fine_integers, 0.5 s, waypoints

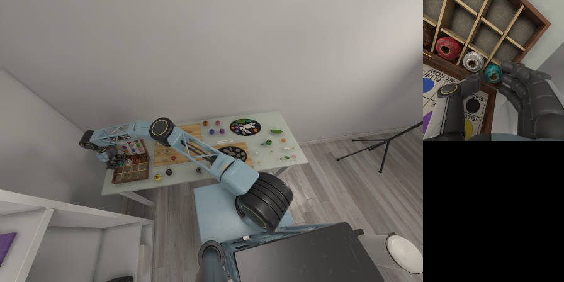R 560 757 58, -1 1 -100, -46 89 1, 32, tips 0 -28 176, 30 23 178, 0 27 178, -30 23 177. Base. Head -12 57. Camera 8 190 988, 53 -11 -84, -20 -98 0
55962,75718,5817,7419,-30462,-132,3197,0,-2805,17605,3034,2307,17755,0,2722,17847,-3034,2284,17750,0,0,0,-2043,9982

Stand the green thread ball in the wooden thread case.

55342,71656,9232,7293,-30498,-127,4396,0,-3417,17605,3034,3177,17756,0,3233,17854,-3034,3269,17854,-8,0,8,-2039,9982
